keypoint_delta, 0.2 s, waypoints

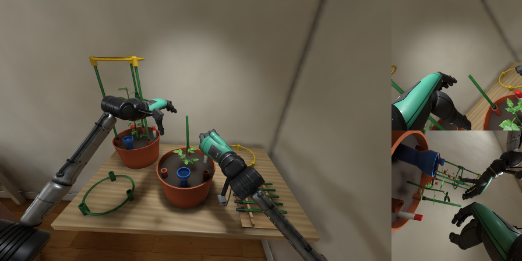R 69 290 444, 23 21 95, -90 -32 29, 20, tips 15 29 124, 24 64 126, 7 65 125, -10 40 66, -22 40 58. L -109 243 514, 22 86 46, -34 51 -79, 96, tips 15 9 124, 21 -102 125, 4 -103 125, -13 -103 122, -27 -98 105. Base. Head -4 19. Camera 574, 1 49 87, 100 -1 0

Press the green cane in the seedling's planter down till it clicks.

R539514487500524490514519493t500500500m500500500r500500500l500499501 L551506527495500497483504504t500500500i500500500m500501500l499497498 B500500500 E500500
